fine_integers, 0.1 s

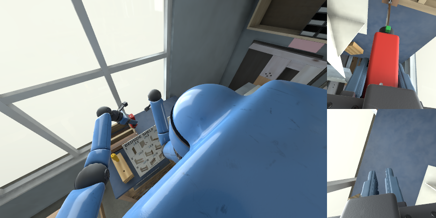R 466 -538 1172, 34 -47 -81, -94 -16 -30, 17. L 520 -331 1135, -18 -59 -79, 96 -27 -1, 46. Base. Head -55 47. Camera 71 -63 1761, 39 -56 -73, -82 -57 0
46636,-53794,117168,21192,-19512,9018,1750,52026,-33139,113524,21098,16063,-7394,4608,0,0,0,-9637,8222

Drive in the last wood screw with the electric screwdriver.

46910,-53948,116964,21201,-19513,8973,1750,52092,-33234,111998,21245,15842,-7240,3632,4,10,3,-9620,8221
